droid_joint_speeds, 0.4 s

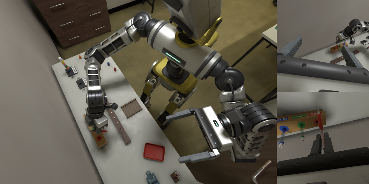R joints 61 27 -59 97 -129 86 -116, 535 -72 968, 40 20 -90, 6 97 24, 9. L joints 41 48 10 143 -103 86 5, 383 189 1244, 77 -56 -31, -63 -71 -30, 110. Torso joints 442. Base. Camera 499 133 1634, -34 -27 -90, -67 74 3

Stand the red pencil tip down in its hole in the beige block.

[0.10, -0.05, -0.32, -0.22, -0.28, -0.45, -0.83, 1.00, 0.00, 0.00, 0.00, 0.00, 0.00, 0.00, 0.00, 0.00, 0.000, 0.000, 0.000, 0.000]
